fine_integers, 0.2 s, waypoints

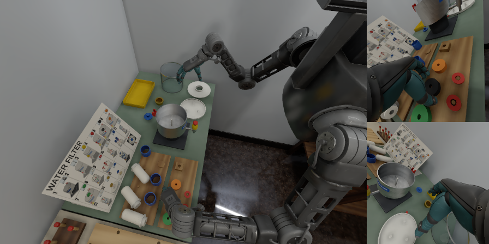R 508 -172 1033, 0 0 -100, 94 35 0, 96, tips 15 -12 123, 21 106 124, 4 106 125, -13 107 122. L 480 389 802, -1 0 -100, -69 72 0, 63, tips 15 -8 124, 24 -86 126, 6 -86 125, -10 -40 66. Base. Camera 434 517 1638, 8 -56 -82, -98 -19 3
50788,-17232,103331,-17947,-25725,-10,9600,1508,-1217,12303,2110,10567,12423,397,10632,12531,-1253,10672,12161,48012,38887,80231,11694,-29078,33,6342,1498,-764,12445,2362,-8616,12567,631,-8597,12548,-997,-4028,6596,0,0,0

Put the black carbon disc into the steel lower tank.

50781,-17215,103343,-17945,-25723,-12,9600,1492,-1200,12307,2113,10562,12425,393,10631,12533,-1256,10666,12164,48015,38899,79037,11713,-29107,-49,6342,1516,-767,12444,2363,-8634,12566,630,-8617,12550,-997,-4028,6668,-1,0,0
